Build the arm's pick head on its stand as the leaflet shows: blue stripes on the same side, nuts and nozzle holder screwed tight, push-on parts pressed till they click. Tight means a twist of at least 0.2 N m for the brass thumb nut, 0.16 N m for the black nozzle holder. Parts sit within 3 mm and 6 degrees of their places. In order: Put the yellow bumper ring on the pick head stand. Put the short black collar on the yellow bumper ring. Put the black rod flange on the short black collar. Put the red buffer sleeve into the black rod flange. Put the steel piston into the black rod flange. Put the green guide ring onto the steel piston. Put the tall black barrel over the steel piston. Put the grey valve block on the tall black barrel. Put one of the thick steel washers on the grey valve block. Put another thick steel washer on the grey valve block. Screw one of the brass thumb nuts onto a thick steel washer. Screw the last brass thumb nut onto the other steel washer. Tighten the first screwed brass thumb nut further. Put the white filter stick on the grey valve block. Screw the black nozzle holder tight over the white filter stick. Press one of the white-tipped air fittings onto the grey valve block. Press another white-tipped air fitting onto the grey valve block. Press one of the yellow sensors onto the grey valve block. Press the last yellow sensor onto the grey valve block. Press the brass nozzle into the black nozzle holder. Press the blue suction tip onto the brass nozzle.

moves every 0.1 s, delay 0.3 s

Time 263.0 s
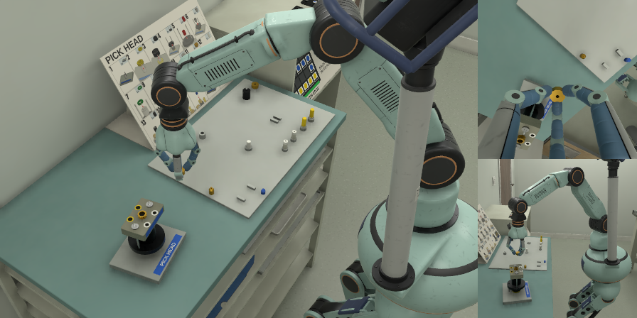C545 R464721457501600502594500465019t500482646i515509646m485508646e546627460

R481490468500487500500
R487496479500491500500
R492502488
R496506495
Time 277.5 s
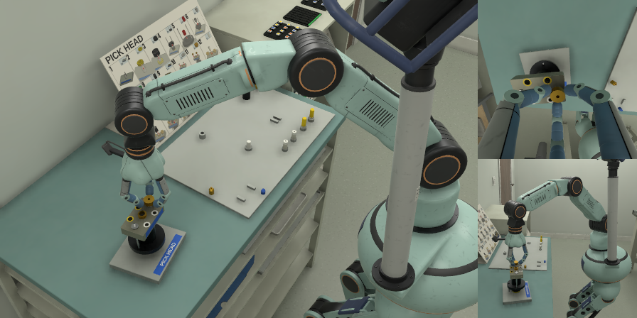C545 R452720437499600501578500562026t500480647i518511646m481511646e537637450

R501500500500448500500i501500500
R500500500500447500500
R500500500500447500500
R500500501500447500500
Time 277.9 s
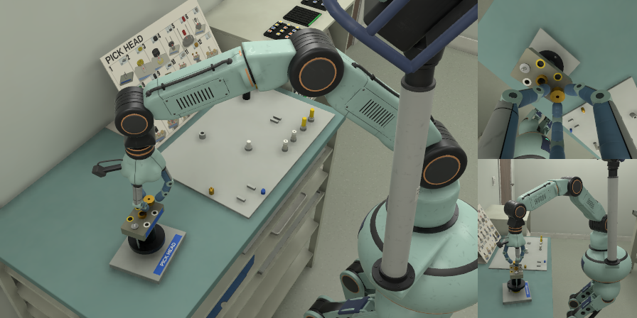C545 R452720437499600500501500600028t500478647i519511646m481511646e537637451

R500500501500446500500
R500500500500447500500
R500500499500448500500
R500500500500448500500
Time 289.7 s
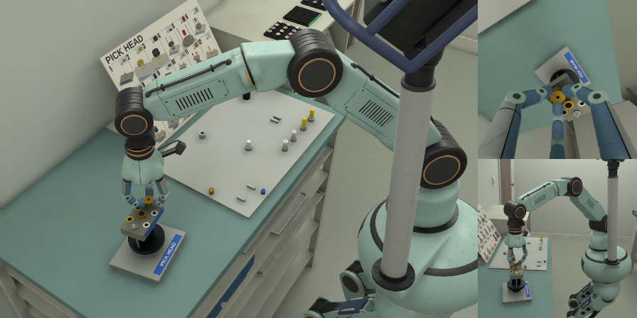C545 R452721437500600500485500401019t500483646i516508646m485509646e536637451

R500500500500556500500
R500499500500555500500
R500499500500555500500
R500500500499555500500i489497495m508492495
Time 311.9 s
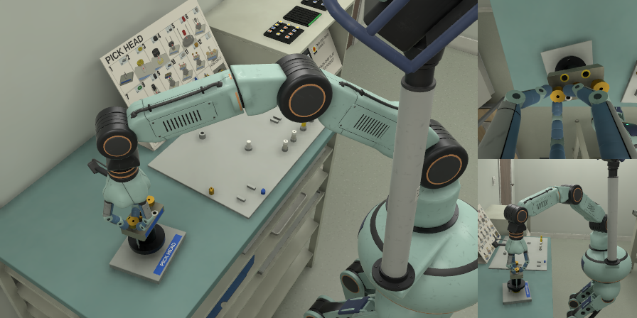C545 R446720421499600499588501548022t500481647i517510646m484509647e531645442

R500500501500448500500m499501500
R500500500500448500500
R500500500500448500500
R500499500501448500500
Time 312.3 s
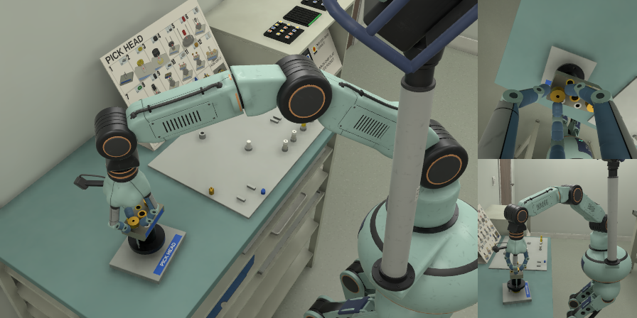C545 R446720421499600500542500591027t500478647i519511646m482511646e531645442

R500500500500449500500
R500500500500448500500
R500500501500448500500
R500500500500448500500
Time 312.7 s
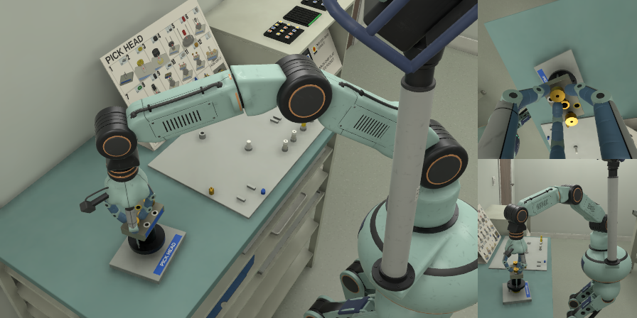C545 R446720421499600500456499590028t500478647i519511646m481511646e531646442

R500500500500449500500
R500500500500448500500
R500500500500448500500
R500500500500448500500
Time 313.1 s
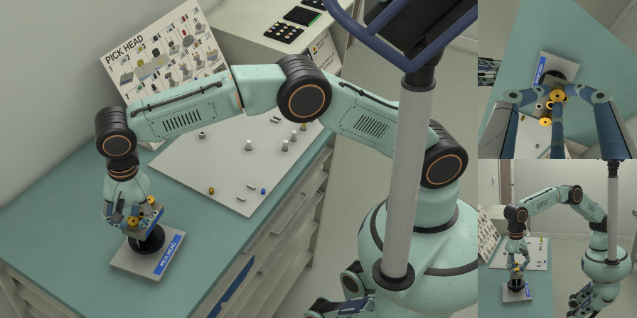C545 R446720421499600500409500542028t500478647i519511646m481511646e531646442

R500500500500448500500
R500500500500448500500
R500500500500448500500
R500500500501448500500
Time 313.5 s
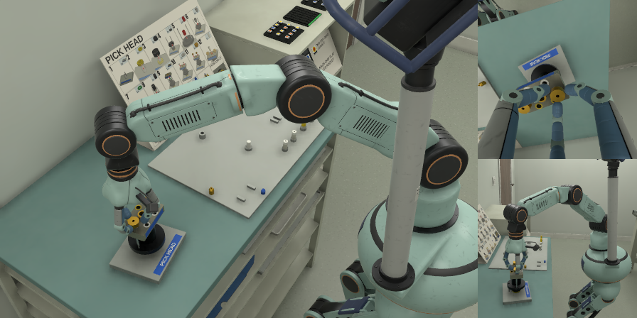C545 R446720421500600499410500457028t500478647i519511646m481511646e531646442

R500500500501447500500
R500500499500447500500
R500500500500448500500
R500500500500449500500
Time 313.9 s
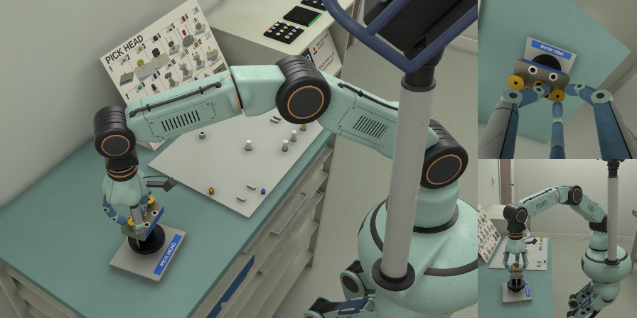C545 R446720421500600500457500410028t500478647i519511646m481511646e530646442

R500500500500447500500
R500500500500448500500
R500500500500448500500
R500500500500448501500
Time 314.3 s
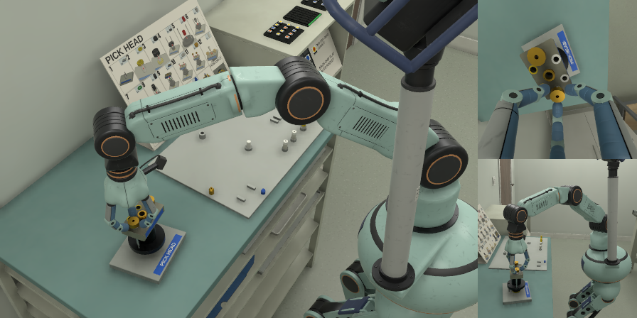C545 R446720421501600500543500410028t500478647i519511646m481511646e530647442

R500501500500452501500
R500500500500470500500
R500501500500489500500
hold
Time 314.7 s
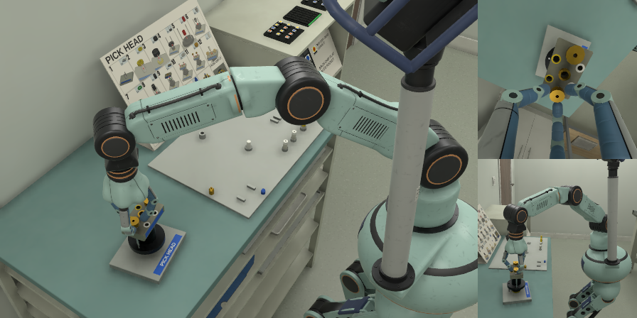C545 R446720421500600501591500458028t500478647i519511646m481511646e530646442

hold
Rt500505500i497498500m504497500
hold
Rt500505500i497498500
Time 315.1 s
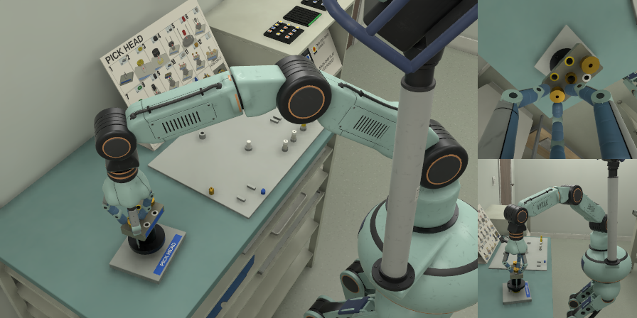C545 R446721421500600501599501484028t500478647i519511646m481511646e531646442

Rt500500499i496498500m499500500
R500500500t500502499i499499500m502499499
Rt500506498i496497498m506496497
Rt500508497i494496496m509494496
hold
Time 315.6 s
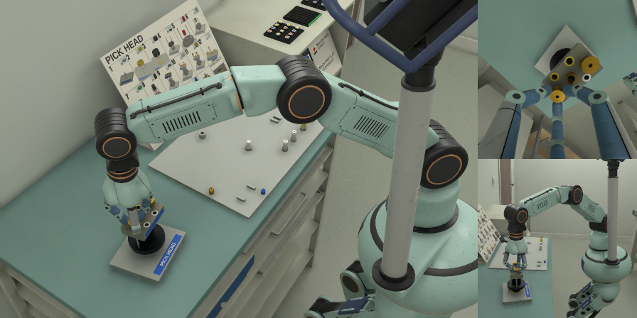C545 R446720421499600501599501484022t500481647i516509647m483510647e531646442

R500500500500504500500
R500499500500523500500i494496497
R500499500500543500500
R500500500500552500500
R500500500500553500500t500508497i491496496m508494496
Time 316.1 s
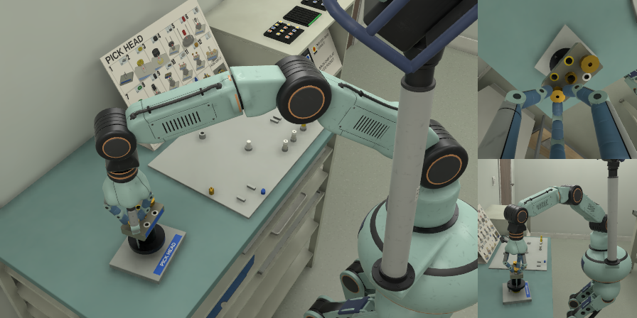C545 R446721421500600501597501477020t500483647i516509646m485509646e531646442

R500499500500554499500t500509496i490496495m509493495
R500499500499555500500i489495495m510493495
R500500500500554500500
R501499500500555500500
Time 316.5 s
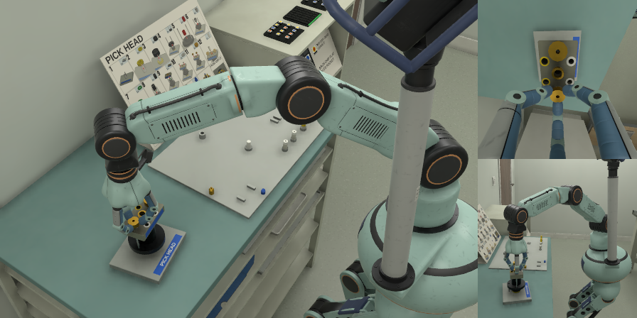C545 R446721421500600501545501411019t500483647i516509646m485509646e530647442

R500499500500554500500
R500500500499553500500
R500500500499554500500
R500499500500554500500
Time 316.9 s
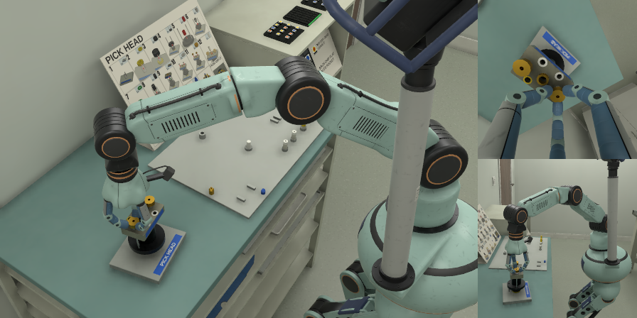C545 R446721421500600500466500406019t500483646i516509646m485509646e530646442

R500499500500554500500
R500500499500553500500
R500500500500553500500
R500499500499554500500
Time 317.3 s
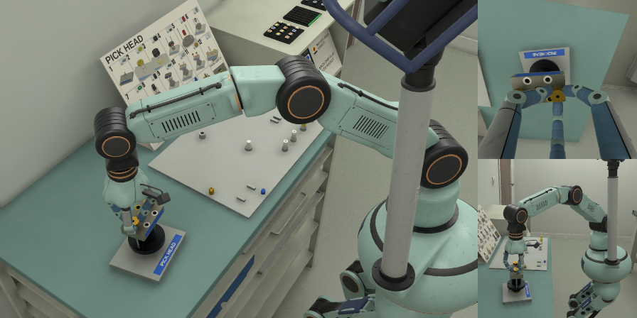C545 R446721421500600500408500461019t500483646i516509646m485509646e531646442

R500499500499555500500m509492495
R500500500500554500500
R500500500500553500500
R500499500500554500500
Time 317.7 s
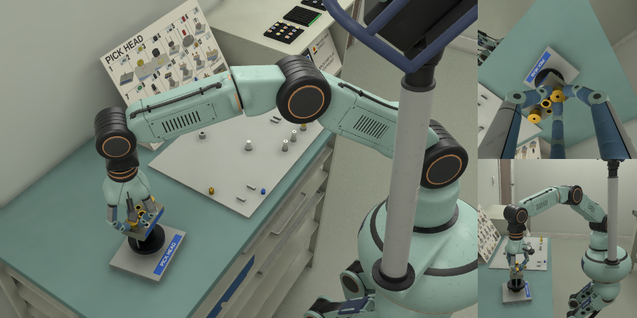C545 R446721421500600500405500530019t500483646i516509646m485509646e531646442

R500499500500555500500
R500500500500553500500
R500500500500553500500
R500500500500553500500
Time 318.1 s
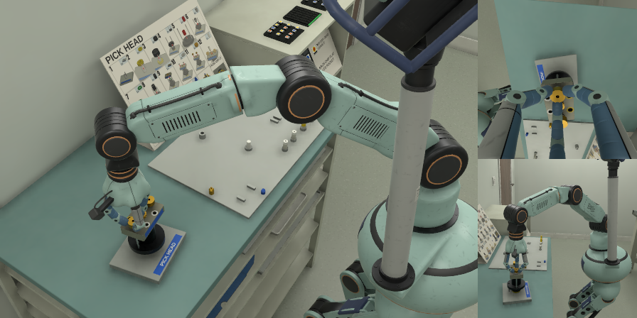C545 R446721421500600500466500594019t500483646i515509646m485509646e531646442

R500499500500554500500
R500499500500554500500
R500500500500555500500
R500500500500550500500
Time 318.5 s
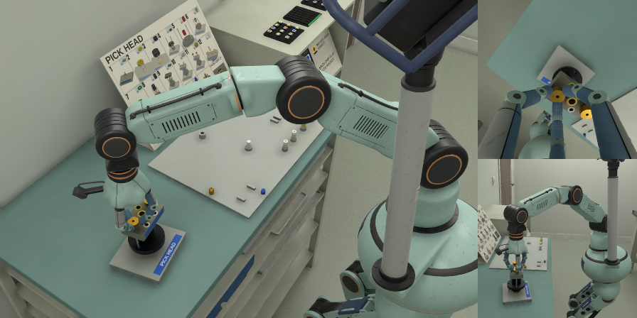C545 R446721421500600500534500594019t500483646i515509646m485509646e531646442

R500499500500531500500
hold
Rt500507497i491496496m508494496
Rt500506498i493497497m506495497
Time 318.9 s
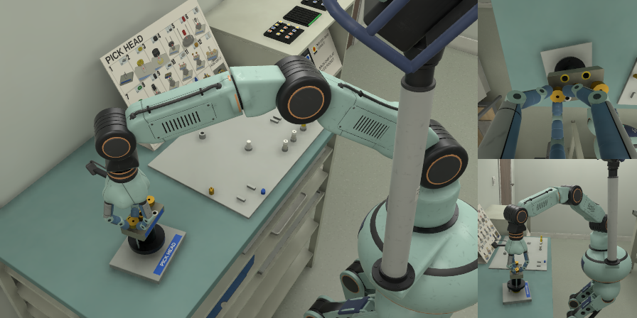C545 R446721421500600500591500542019t500483646i515509646m485509646e530646442

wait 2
Rt500503498i496499498m503497498
R500500500500497500500t500500499i499500500m501500500
R500500500500489500500t500498500i502501500m498501500
R500499500500479500500t500496500i503502500m497502500
R500499500501465500500t500497500
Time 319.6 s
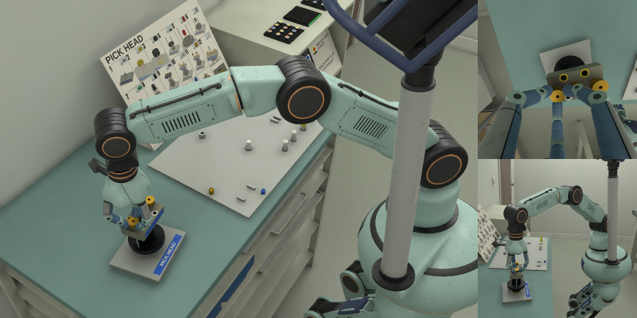C545 R446721421500600500591500542021t500482647i516510646m484509647e530646442

R500500500500454500500
R501500500500449500500t500499500i501500500
R500500501500446500500t500499500
R500500500500447500500
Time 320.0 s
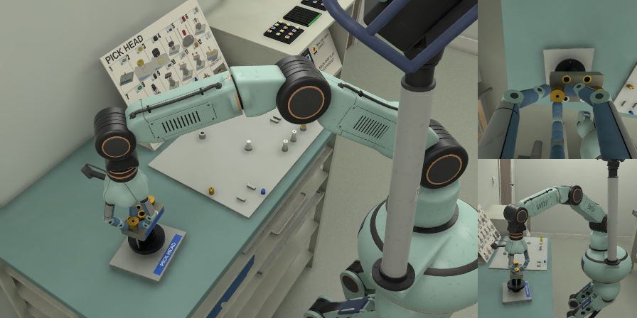C545 R446720421500600501567500575027t500479647i518511646m481511647e530646442

R500501500500447500500
R500500500500448500500
R500500500500447500500
R500500500500448500500
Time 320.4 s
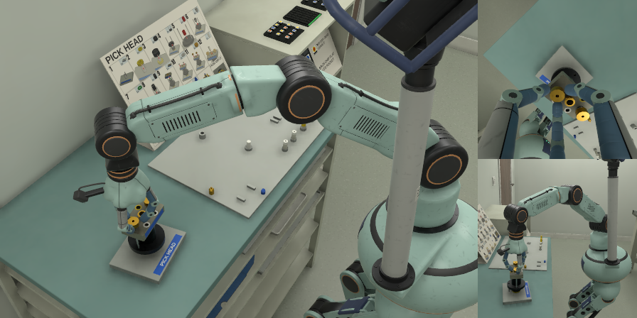C545 R446720421500600500493500600028t500478647i519511646m481511647e531646442

R500500500500446500500
R500500500500446500500
R500500500500447500500
R500500500500446500500
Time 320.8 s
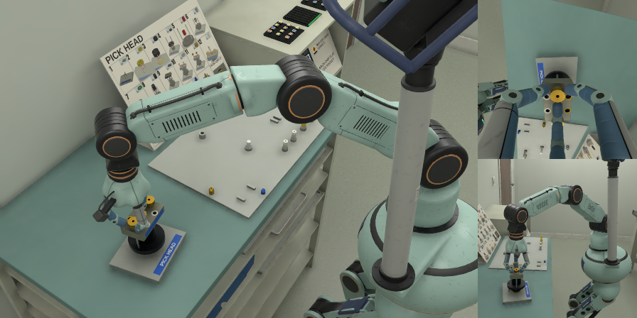C545 R446720421499600500431499572029t500478647i519511646m481511647e531646442

R500500500500447500500
R500500500500447500500
R500500500500447500500
R500500500500447500500
